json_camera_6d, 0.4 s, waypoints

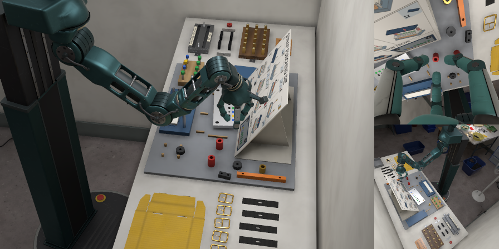R 156 -15 1764, 1 73 68, -86 35 -37, 34, tips 0 -25 152, 22 13 152, -22 13 153. Base. Camera 1358, -2 -73 -68
{"arm": {"position": [0.156, -0.015, 1.764], "rotation": [0.510, 0.579, -0.637, -0.860, 0.355, -0.366], "gripper": 0.034, "thumb": [0.000, -0.025, 0.152], "index": [0.022, 0.013, 0.152], "middle": [-0.022, 0.013, 0.153]}, "base": [0.000, 0.000, 0.000]}

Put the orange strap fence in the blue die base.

{"arm": {"position": [0.190, 0.058, 1.703], "rotation": [0.401, 0.615, -0.679, -0.916, 0.282, -0.285], "gripper": 0.034, "thumb": [0.000, -0.025, 0.152], "index": [0.022, 0.013, 0.152], "middle": [-0.022, 0.013, 0.153]}, "base": [0.000, 0.000, 0.000]}
